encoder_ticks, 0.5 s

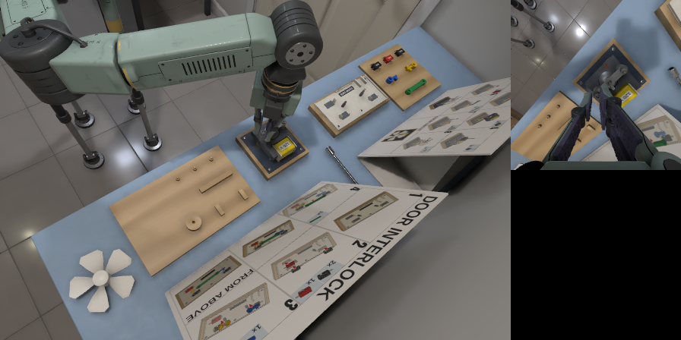R joints 3 105 -81 75 -78 102 -72, 701 343 95, 0 0 -100, 56 83 0, 12. Torso joints 591. Camera 979 96 642, -32 31 -90, 42 89 16
2085,3239,1129,2905,1162,3212,1234,12,591

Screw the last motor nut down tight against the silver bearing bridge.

2077,3236,1130,2898,1154,3216,548,12,591
